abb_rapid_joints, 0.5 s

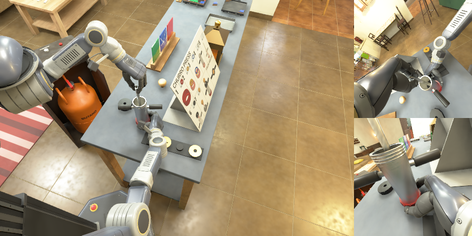R joints -39 40 -38 27 106 -25 -31, 351 340 19, -48 61 -63, 76 64 4, 59, tips 16 12 124, 24 87 128, 6 86 125, -10 43 56, -22 42 51. L joints -75 -50 107 116 78 -88 -32, 349 350 243, -1 -1 -100, -83 55 0, 0, tips 15 -36 124, 25 -55 126, 6 -47 125, -10 -43 56, -22 -41 51. Torso joints 713. Base. Camera 309 -202 874, 19 50 -84, 95 -31 3
T_ROB_R: MoveAbsJ [-39.3,40.1,-37.7,26.9,105.8,-24.5,-30.5], vmax, fine, tool0;
T_ROB_R: g_MoveTo 59.2;
T_ROB_R: Set_thumb [16.2,12.3,124.4];
T_ROB_R: Set_index [23.9,87.2,127.5];
T_ROB_R: Set_middle [6.3,85.7,125.4];
T_ROB_R: Set_ring [-10.2,42.8,56.0];
T_ROB_R: Set_little [-21.9,41.6,50.8];
T_ROB_L: MoveAbsJ [-75.2,-50.0,107.1,116.1,78.4,-88.4,-31.8], vmax, fine, tool0;
T_ROB_L: g_MoveTo 0.0;
T_ROB_L: Set_thumb [14.7,-36.5,124.3];
T_ROB_L: Set_index [24.6,-55.2,125.9];
T_ROB_L: Set_middle [5.9,-47.2,125.0];
T_ROB_L: Set_ring [-10.1,-43.3,55.9];
T_ROB_L: Set_little [-21.6,-41.4,50.9];
Set_torso [713.1];
Set_base [0.0,0.0,0.0];

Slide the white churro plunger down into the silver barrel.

T_ROB_R: MoveAbsJ [-39.3,40.1,-37.7,26.9,105.9,-24.6,-30.4], vmax, fine, tool0;
T_ROB_R: g_MoveTo 44.5;
T_ROB_R: Set_thumb [17.3,48.4,115.4];
T_ROB_R: Set_index [23.2,78.3,127.7];
T_ROB_R: Set_middle [5.8,57.9,117.8];
T_ROB_R: Set_ring [-10.6,42.3,55.7];
T_ROB_R: Set_little [-21.2,40.8,51.5];
T_ROB_L: MoveAbsJ [-69.8,-43.7,98.6,113.7,71.9,-84.3,-38.7], vmax, fine, tool0;
T_ROB_L: Set_thumb [16.8,-48.8,120.3];
T_ROB_L: Set_index [21.6,-44.3,121.9];
T_ROB_L: Set_middle [5.7,-45.8,124.5];
T_ROB_L: Set_ring [-10.3,-43.6,55.6];
T_ROB_L: Set_little [-20.9,-40.5,51.7];
Set_base [0.1,-0.2,0.0];
